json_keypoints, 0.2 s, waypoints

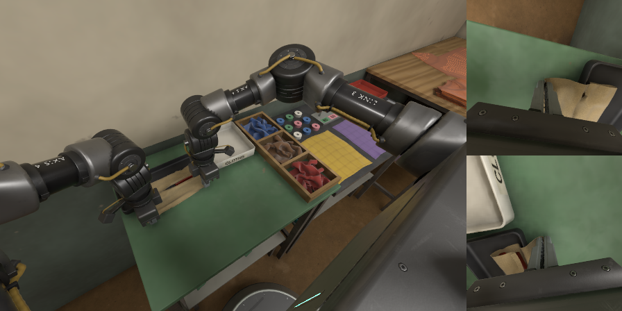R 534 -21 19, 0 -1 -100, -100 5 0, 3. L 519 177 14, 0 0 -100, 100 -7 0, 4. Base. Camera 161 175 615, 52 -43 -74, -60 -80 5
{"right": {"points": [533.7, -20.6, 138.9, 545.4, -22.1, 19.0, 522.5, -20.8, 18.9]}, "left": {"points": [518.5, 177.1, 134.3, 530.6, 176.2, 14.3, 506.5, 177.9, 14.3]}, "base": [0.0, 0.0, 0.000]}

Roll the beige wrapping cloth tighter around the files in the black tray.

{"right": {"points": [533.6, -20.7, 138.9, 544.8, -22.1, 18.9, 522.9, -20.9, 18.9]}, "left": {"points": [521.2, 176.7, 134.8, 532.9, 175.9, 14.8, 509.8, 177.5, 14.8]}}
